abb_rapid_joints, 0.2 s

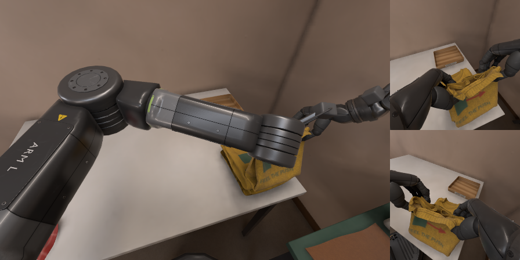R joints 76 78 -67 104 112 -63 6, 433 -302 977, -26 38 -89, 90 43 -8, 7, tips 16 43 122, 21 67 124, 4 63 125, -12 71 121, -28 64 109. L joints 100 -6 -92 102 55 -87 137, 394 -201 977, 6 -46 -89, -96 -27 8, 9, tips 15 -42 122, 21 -63 125, 4 -71 124, -12 -63 122, -27 -66 109. Torso joints 258. Base. Head 0 42. Camera 110 -4 1349, 69 0 -72, 0 -100 0
T_ROB_R: MoveAbsJ [76.5,78.3,-66.7,104.4,112.2,-63.2,5.5], vmax, fine, tool0;
T_ROB_R: g_MoveTo 6.9;
T_ROB_R: Set_thumb [15.7,42.7,122.0];
T_ROB_R: Set_index [21.1,66.5,124.4];
T_ROB_R: Set_middle [4.0,62.6,125.0];
T_ROB_R: Set_ring [-12.5,70.7,121.2];
T_ROB_R: Set_little [-27.5,63.7,109.5];
T_ROB_L: MoveAbsJ [100.5,-6.1,-92.2,102.3,54.5,-86.8,136.8], vmax, fine, tool0;
T_ROB_L: g_MoveTo 9.5;
T_ROB_L: Set_thumb [15.0,-42.3,122.4];
T_ROB_L: Set_index [20.5,-62.6,124.6];
T_ROB_L: Set_middle [3.9,-71.1,124.4];
T_ROB_L: Set_ring [-12.3,-63.3,121.5];
T_ROB_L: Set_little [-27.2,-65.7,109.4];
Set_torso [258.4];
Set_base [0.0,0.0,0.0];
Set_head [0.0,41.9];

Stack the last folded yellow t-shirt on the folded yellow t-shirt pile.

T_ROB_R: MoveAbsJ [76.7,75.7,-66.9,102.1,110.9,-64.3,6.3], vmax, fine, tool0;
T_ROB_R: g_MoveTo 4.7;
T_ROB_R: Set_thumb [15.8,43.9,121.1];
T_ROB_R: Set_index [21.1,65.6,124.2];
T_ROB_R: Set_middle [4.1,61.8,124.8];
T_ROB_L: MoveAbsJ [99.5,-4.7,-92.3,101.3,54.5,-85.0,135.2], vmax, fine, tool0;
T_ROB_L: g_MoveTo 5.5;
T_ROB_L: Set_thumb [16.2,-44.2,121.9];
T_ROB_L: Set_index [21.3,-60.9,124.4];
T_ROB_L: Set_middle [3.8,-71.0,124.5];
T_ROB_L: Set_ring [-12.3,-64.0,121.5];
T_ROB_L: Set_little [-27.1,-65.7,109.4];
Set_base [-0.1,0.0,0.0];
Set_head [-0.2,41.9];
